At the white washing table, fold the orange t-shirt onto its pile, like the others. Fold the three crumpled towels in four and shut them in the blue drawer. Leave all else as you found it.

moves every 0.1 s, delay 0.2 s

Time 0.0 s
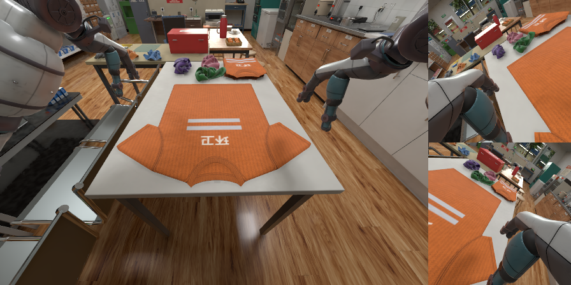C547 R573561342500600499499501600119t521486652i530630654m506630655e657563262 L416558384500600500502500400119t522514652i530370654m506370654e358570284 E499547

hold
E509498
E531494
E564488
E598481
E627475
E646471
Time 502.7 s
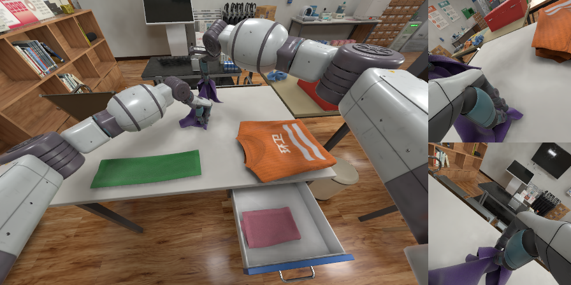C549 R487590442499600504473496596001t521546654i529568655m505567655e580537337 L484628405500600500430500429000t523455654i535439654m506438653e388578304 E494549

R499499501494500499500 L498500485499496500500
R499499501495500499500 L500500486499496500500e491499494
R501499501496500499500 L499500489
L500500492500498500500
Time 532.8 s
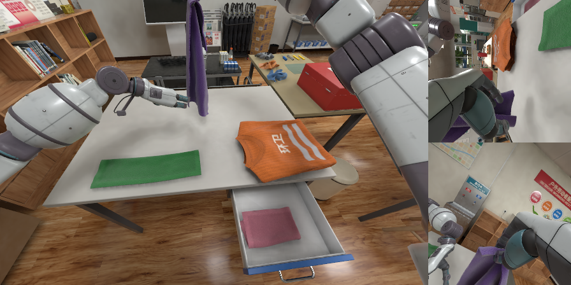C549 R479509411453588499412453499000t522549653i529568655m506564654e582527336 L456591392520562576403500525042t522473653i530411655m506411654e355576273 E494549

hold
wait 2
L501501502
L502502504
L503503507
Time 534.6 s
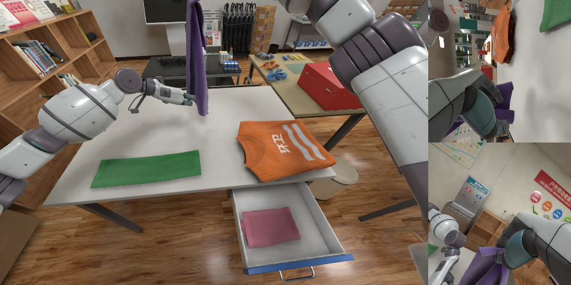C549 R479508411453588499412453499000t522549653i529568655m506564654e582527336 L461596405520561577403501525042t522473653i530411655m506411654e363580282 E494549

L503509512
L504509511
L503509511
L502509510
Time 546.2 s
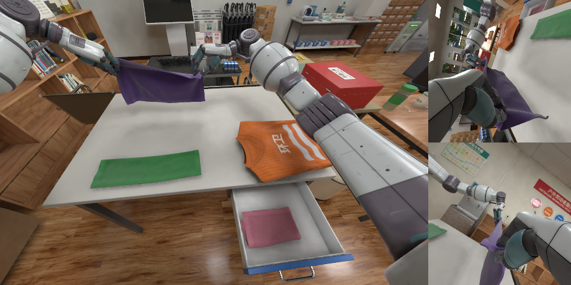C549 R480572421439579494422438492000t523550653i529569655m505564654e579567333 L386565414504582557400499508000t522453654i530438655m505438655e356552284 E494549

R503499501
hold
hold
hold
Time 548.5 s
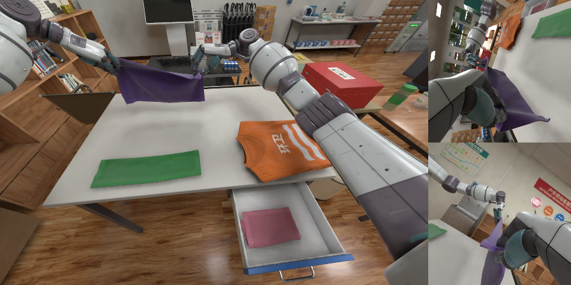C549 R480572422439579493421439492000t522550653i529569655m506564654e578567333 L387565414504582557400500507000t522453654i530438655m505438655e356552284 E494549

R494522499501500497500 L496523499499502500500
R494524499501500497500e500505498 L496525499499502500500
R494524499501500496500 L497525499500502499500
R495523499 L497526498500502499500
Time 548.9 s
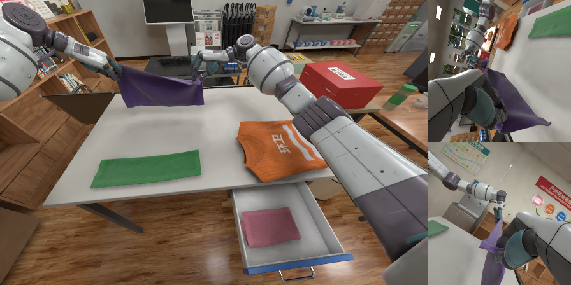C549 R478579421441580494420440492000t522550653i529569655m506564654e577570333 L386572414506582557400500509000t522453654i530438655m505439654e356555283 E494549

R495522499500501497500 L497524497499502500500
R496522498500501497500 L498523497499503500500e500506497
R497521496500500497500 L499522495499503500500
R498520493 L499520492499504500500
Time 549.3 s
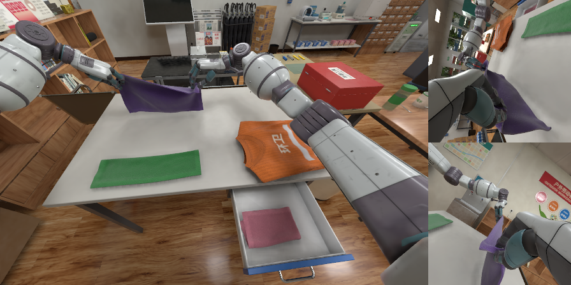C549 R475589421444583495418444492000t522550653i529569655m506564654e576572332 L384582413507583556401500512000t522453654i530438655m505439654e356559282 E494549

R498519490501500498500 L499520488499504500500
R499519487501500498500 L499520485499504500500
R499518484500500498500 L500519482499505500500
R500517482500500498500e516511492 L500518480499505500500
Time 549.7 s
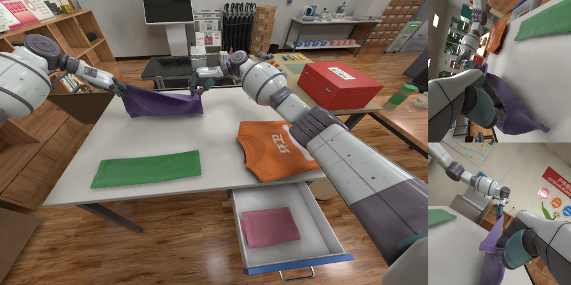C549 R474597418447584495416446492000t523550653i529569655m506564654e577576330 L384591410510583554402500518000t522453654i530438655m505440654e355562280 E494549

R500518481e517510491 L500518479499505500500
R501517480500500498500 L500518479499504500500
R500516481 L501516480499504500500
R501516483500499498500 L501517480498504500500
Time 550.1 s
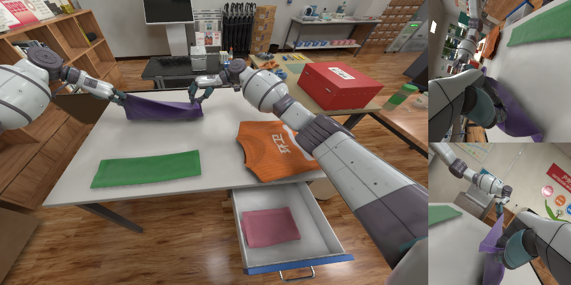C549 R474605411449586496414449492000t523550653i529569655m506564654e583581327 L384599402513584553403500524000t522453654i530438655m505440654e352566275 E494549

R501514484 L501516481498505500500
R501514484500500499500 L501517481499505500500e493503488
R501515483500500499500 L501516481499505500500e493502488
R501513483500500498500 L502515480499504500500e493503487
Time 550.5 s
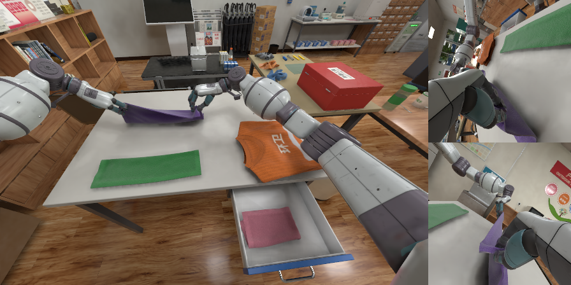C549 R474611404451587496413451491000t523550653i529569655m506564654e588585324 L385606394516585550404500529000t522453654i530438655m505440654e349569269 E494549

R501513482 L502514479499504500500e493503486
R502512483500500498500 L501514479498504500500
R502512484 L501513481498504500500
R500509487 L501510484499504500500
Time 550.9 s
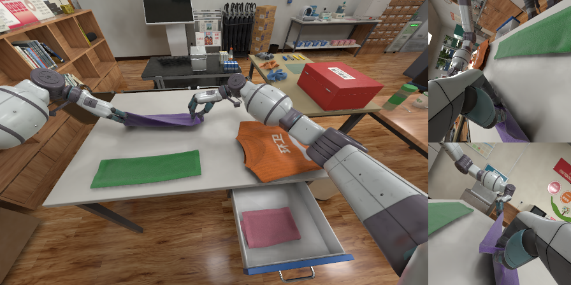C549 R475616397453588496412453492000t523550653i529569655m506564654e593589320 L385612386518585549406500535000t522453654i530438655m505440654e346570263 E494549

R501507490500500499500 L501509487499503500500
R501505493 L501506491499502500500
R501503496
R500502498 L500501498500501500500
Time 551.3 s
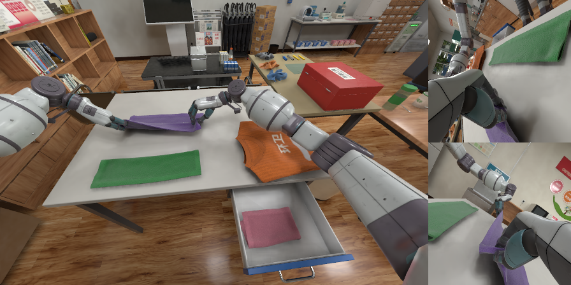C549 R475621392454589496412454492000t523550653i529569655m506564654e597591317 L386616379521586546408501540000t522453654i530438655m505440654e344571259 E494549

hold
hold
hold
hold
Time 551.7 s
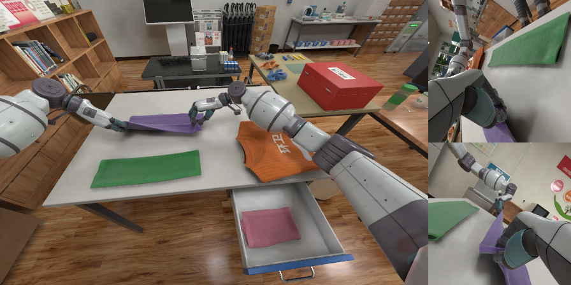C549 R476621390455589496411455492000t523550653i529569655m506564654e598591317 L386617378521586546409501541000t522453654i530438655m505440654e344571258 E494549

Re502494502
Re506484506
Re510475508
Re510472510
Re510471509
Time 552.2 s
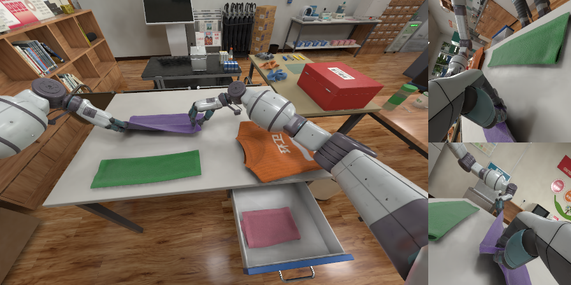C549 R475622390455589496411455491000t523550653i529569655m506564654e599589318 L386617378521586546409501541000t522453654i530438655m505440654e344571258 E494549

Re508471509
Re506471509
R500499500e504470509
Re502472508
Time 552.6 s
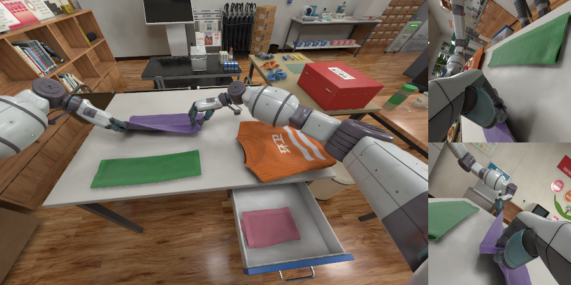C549 R476621390455589496411455492000t523550653i529569655m506564654e602577321 L386617378521586546409501541000t522453654i530438655m505440654e344571258 E494549

Re501474507
hold
hold
hold
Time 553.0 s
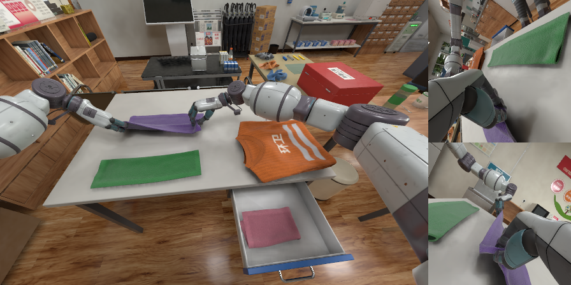C549 R475622391455589496411454492000t523550653i529569655m506564654e604566325 L386617378521586546409501541000t522453654i530438655m505440654e344571258 E494549

hold
hold
R501501498 L500501498
R501503496 L500503496500501500500
R501505494 L500505492500502500500
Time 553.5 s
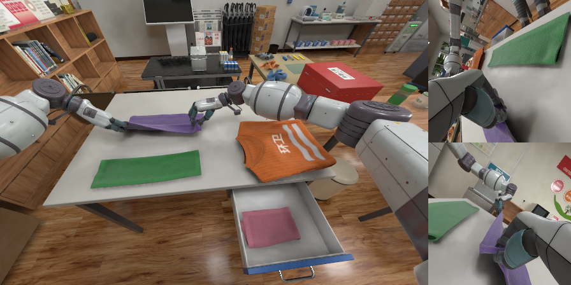C549 R475621391455589496411454492000t523550653i529569655m506564654e604565325 L386618378521586546409501541000t522453654i530438655m505440654e344571258 E494549

R500506491500500499500 L500506490500502500500
R501508489e506498498 L500507487500503500500
R501508487500499499500 L501507486500503500500
R502508486 L501508485500504500500
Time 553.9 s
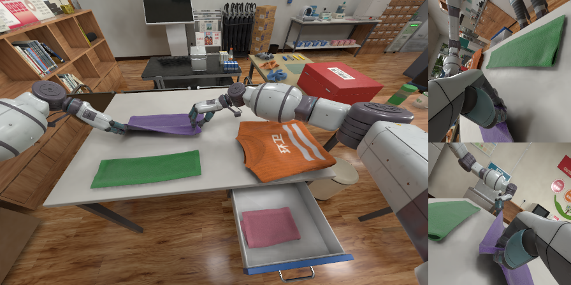C549 R476623388455589496411455492000t523550653i529569655m506564654e605566324 L386619375522586545409501542000t522453654i530438655m505440654e343572256 E494549

R501507486 L501506485500504501500
R502507486500500499500 L501506484
R501506486 L501506484500503500500
R501505486 L501506483500504500500e495496490
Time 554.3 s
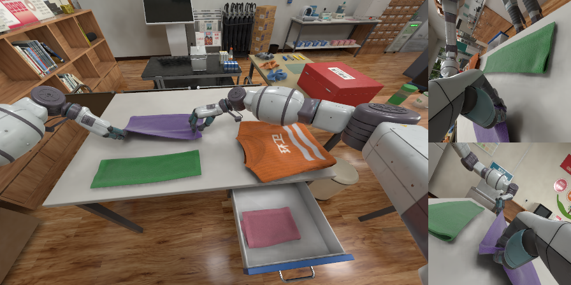C549 R476626383456590496411456491000t523550653i529569655m506564654e608566322 L387622369523586544412500547000t522453654i530438655m505440654e342572252 E494549

R501505486 L501505484499504500500e495495490
R502504486 L501504485499503500500
R502503488e507498497 L501504487499503499500
R501502491e505496498 L500502490
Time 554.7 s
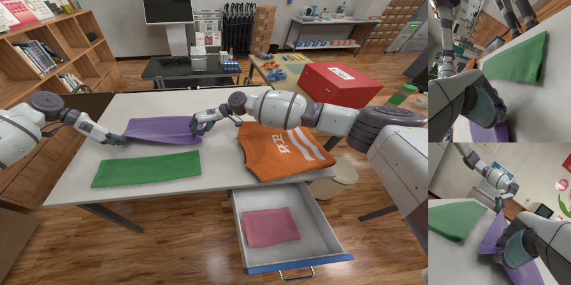C549 R477628377456590496411456491000t523550653i529569655m506564654e611567321 L387624362525587543414499551000t522453654i530438655m505440654e339570247 E494549

R500501494 L501501493500502500500
hold
hold
R501500500 L500500500
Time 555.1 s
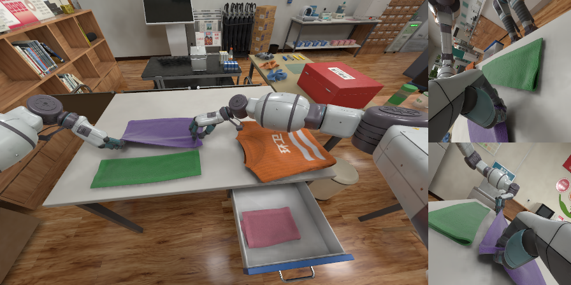C549 R477629373456590496411456491000t523550653i529569655m506564654e613566320 L388625358526587542415500553000t522453654i530438655m505440654e338570244 E494549

hold
hold
hold
hold
hold
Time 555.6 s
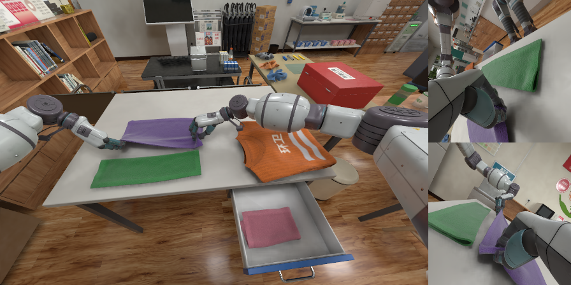C549 R477629373456590496411456491000t523550653i529569655m506564654e613566319 L388625358526587542416500554000t522453654i530438655m505440654e338570244 E494549

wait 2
L499500499
L498500499t501481492i499510496m501501498
L497500499t500503498i499489500m500488500
L497500499t499523500i499474501m500475501
L496500498t499527501i499469500m500470501
L495500497t500524501i500475499m501478500
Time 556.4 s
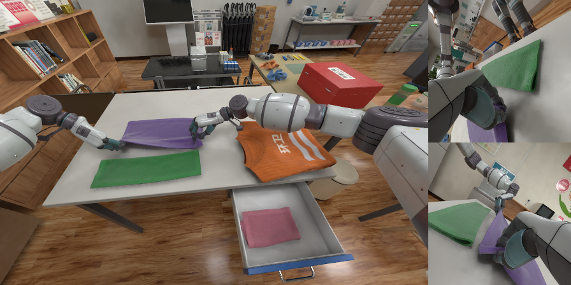C549 R477629373456590496411456491000t523550653i529569655m506564654e613566319 L387625357527587542416500554000t521453652i530433655m506434654e338570244 E494549

L495499497t500510500i500489499m500488500
L496499498t500502500
L497500499m500498500
Lt500499500
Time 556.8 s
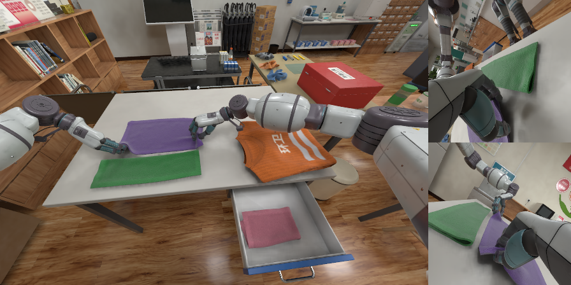C549 R478629373456590496411456491000t523550653i529569655m506564654e613566319 L385625356527587542416500554053t521479653i530405654m506407655e338569243 E494549

hold
hold
hold
hold
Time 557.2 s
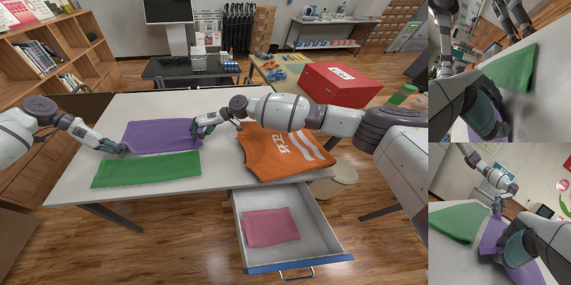C549 R478629373456590496411456491000t523550653i529569655m506564654e613566319 L385625356527587542416500554053t521478653i530405655m506406654e337569242 E494549

L497500499
L494500497501499499500
L489500496
L487499495
L485498495
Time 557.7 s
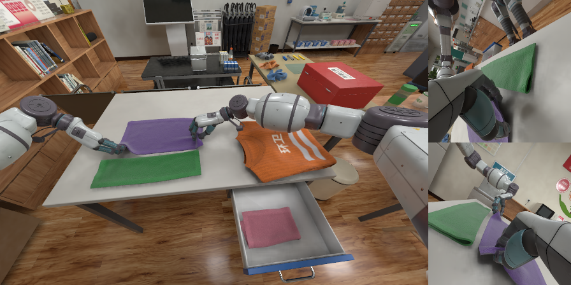C549 R477629373456590496411456491000t523550653i529569655m506564654e613566319 L383625356527587542415500553053t521478653i530405655m506406654e337569241 E494549

L484499494
L483499495
L484497496
L486494497499500501500
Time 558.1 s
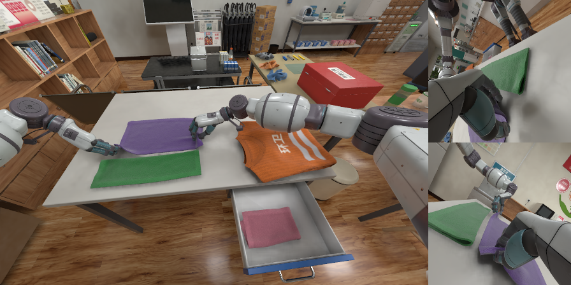C549 R477629373456590496411456491000t523550653i529569655m506564654e613566319 L378625354527586543415500553053t521478653i530405655m506406654e336567239 E494549

L488491497498500501500
L490488498498500501500
L491487499e498492501
L493489499499500501500
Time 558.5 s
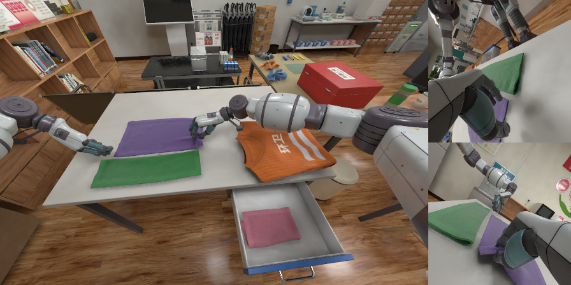C549 R478629373456590496411456491000t523550653i529569655m506564654e613566319 L372623352526587542415500553053t521478653i530405655m506406654e335566238 E494549

L495492499
L498496500
hold
hold
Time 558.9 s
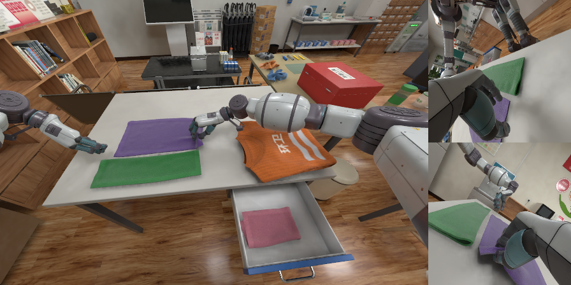C549 R477629373456590496411456491000t523550653i529569655m506564654e613566319 L369618351526588541415500553053t521478653i530405655m506406654e335564238 E494549

hold
Rt502522491i500485494m501495497
R501499500t500502497i500501498m500509500
R501498500t499479500i500513499m500525501
R502497500t498471501i500520500m500529501
R503496501t499471501i500522500m500523500
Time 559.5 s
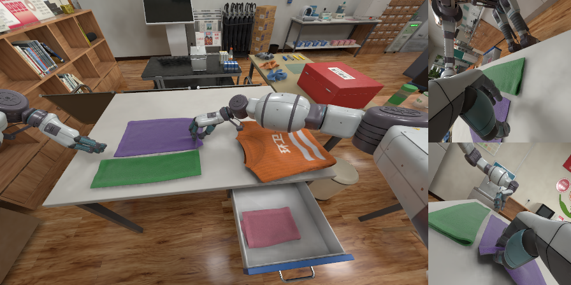C549 R478629373456590496411456491000t523550653i530569655m506566654e613566319 L369618352525588541415500553053t521478653i530405655m506406654e335563238 E494549

R503496501t500485500i500515500m500510499
R503496501t500496500i500507500m500502500
R502497500
R502497501t500501500
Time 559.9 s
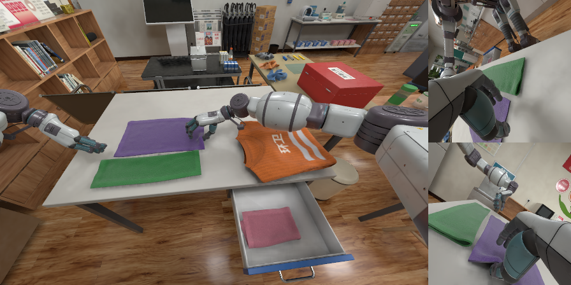C549 R479628373456590496411456491052t521521653i529592654m506595654e614565319 L369618352525588541415500553053t521478653i530405655m506406654e335563238 E494549

hold
R501499500
hold
hold
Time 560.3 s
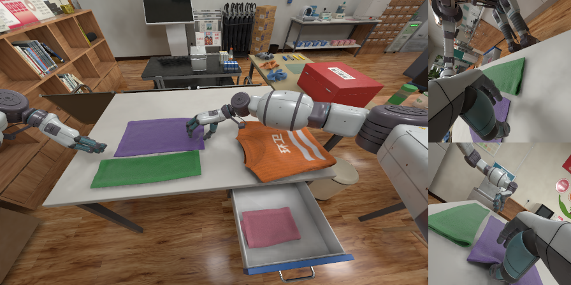C549 R479627373456590496411456491052t521522653i529594654m506594655e615565319 L369618352525588541415500553053t521478653i530405655m506406654e335563238 E494549

hold
Re499506499
Re500516495
Re499523493
Re499526492
Re498526491
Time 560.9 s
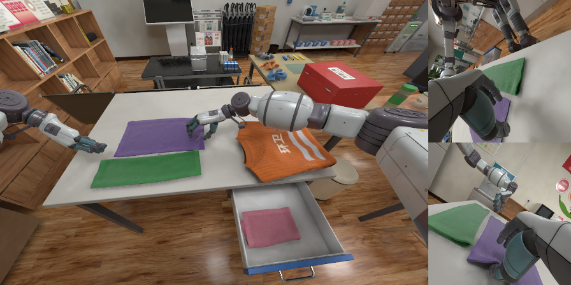C549 R479627373457590496410456491052t521522653i529594654m506594655e615567318 L369618352525588541415500553053t521478653i530405655m506406654e335563238 E494549

Re497528491
Re495528491
Re494529490
Re492528490
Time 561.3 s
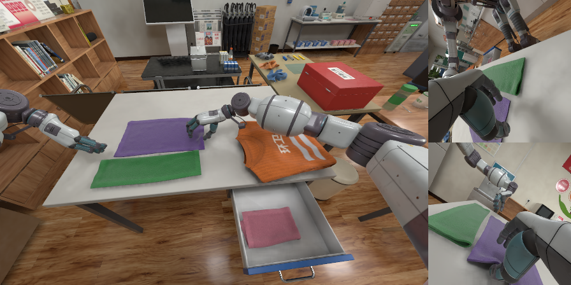C549 R479626373456590496411456491052t521522653i529594654m506594655e614578314 L369618352525588541415500553053t521478653i530405655m506406654e335563238 E494549

Re491528490
Re490529490
R500499500500501500500e493521492 L500499500499499500500
R501498500e498509496 L500497501497497500500
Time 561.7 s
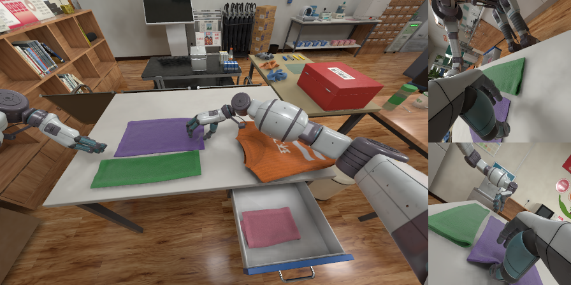C549 R479627373457590496411456491052t521522653i529594654m506594655e611589310 L369618352525588541415500553053t521478653i530405655m506406654e335563238 E494549

R503495501500502499500e503498499 L501495502495493500500
R503493500500503499500 L501493503494490500500
R504491500500504498500 L501491505492488500500
R504490500500505498500 L501490506491486500500
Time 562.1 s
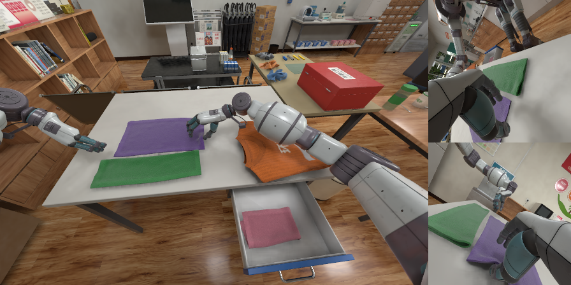C549 R480626373457590496410457492052t521522653i529594654m506594655e610594308 L369617352524589538413502549053t521478653i530405655m506406654e335563238 E494549

R504489501500506498500 L502490507490484500500
R504490501499506498500 L502491507489484500500
R505490501500505498500 L502491507489484500500
R503491501500505498500 L503492507490484500500
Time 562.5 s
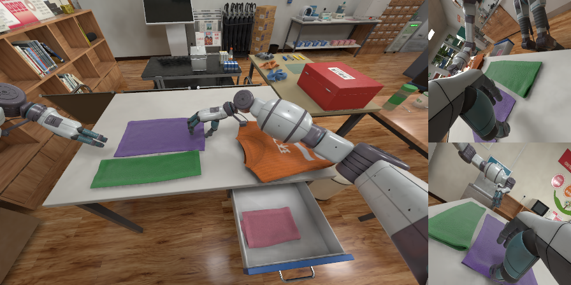C549 R481622373459591499409459498052t521522653i529594654m506594655e614591308 L369613354517594531405507530053t521478653i530405655m506406654e335562239 E494549

R503492501500505498500 L503493507490484500500
R503493501500505498500 L503494508490484500500
R502494502500505498500 L502495509490484500500e501495507
R501495502500505498500 L502495508490484500500
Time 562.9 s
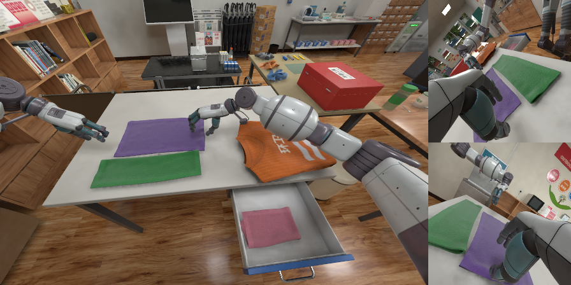C549 R483618374462592501408462505052t521522653i529594654m506594655e617587308 L370610356511597519401510507053t521478653i530405655m506406654e335562242 E494549

R500495502500506498500 L502497508490484500500
R500497501500507498500e506491501 L502498508491484500500
R500499501499510498500 L502500508493484500500
R500500502497514497500 L502500508496482500500
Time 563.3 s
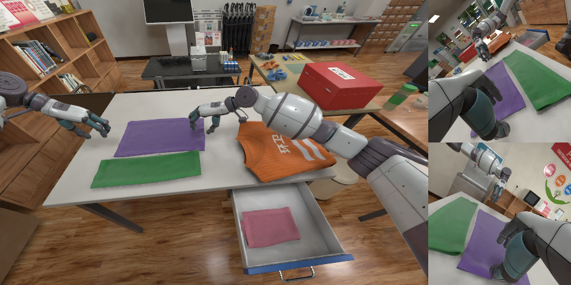C549 R484616375465594504407465513052t521522653i529594654m506594655e618585308 L370608359508599507402509483053t521478653i530405655m506406654e336560245 E494549

R499500503496517496500 L503499507499481500500
R498499502496518496500 L503500507500481501500
R498499503497518497500 L504501507500482501500
R497500504497518497500e497498503 L505502508500482501500
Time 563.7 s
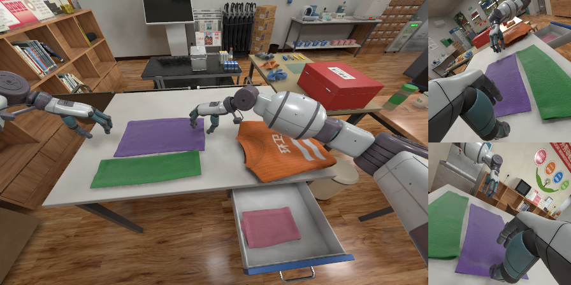C549 R484616376470595506410470530052t521522653i529594654m506594655e621581309 L371608362507600501409507459053t521478653i530405655m506406654e335560243 E494549

R497501505496519497500 L505502509500481501500
R497500505496519496500 L505502509500481501500
R496500505496519496500 L505502508499481501500e497493494
R496500506497518496500 L506502509500481501500
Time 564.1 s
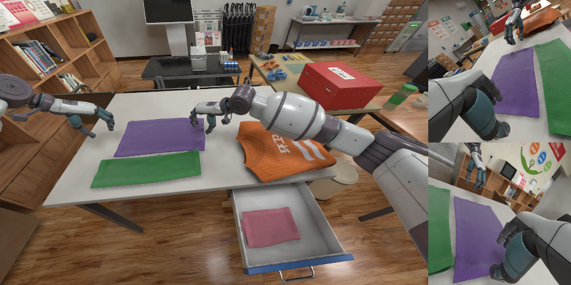C549 R483616378476597508419476554052t521522653i529594654m506594655e619580310 L373609365505600502423506436053t521478653i530405655m506406654e334558240 E494549

R496500506497518496500 L506503510500481501500
R496501507497519496500 L507505509499482501500
R495501507496519496500 L507505509499482501500
R494502508496519496500e477502512 L506505510499481501500
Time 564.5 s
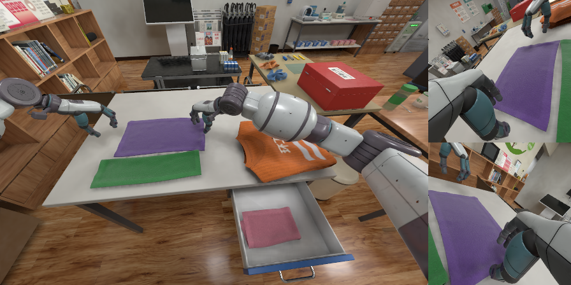C549 R482616380484598508435483574052t521522653i529594654m506594655e614583313 L375610369504600502443504418053t521478653i530405655m506406654e333556238 E494549

R494501508496518496500 L507505511500481501500
R494502508497518496500 L507506511500481502500
R494504508496518496500 L509508510499481502500
R493503508496518496500 L509508511499481501500
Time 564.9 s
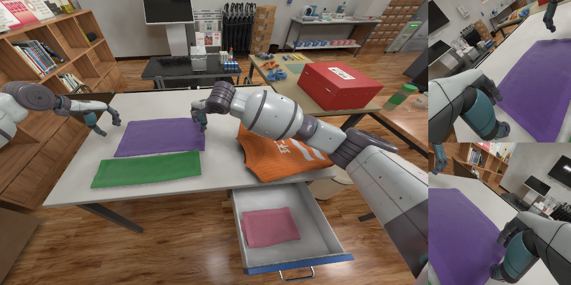C549 R480616383490599506456490589052t521522653i529594654m506594655e605584317 L378612373502600501466502406053t521478653i530405655m506406654e334557240 E494549

R492502508496517496500 L508508511500483501500
R493503507497516496500 L506508510500484501500
R494503506498513496500 L506506508500487501500
R496502504498509497500e483496508 L505505506500491501500
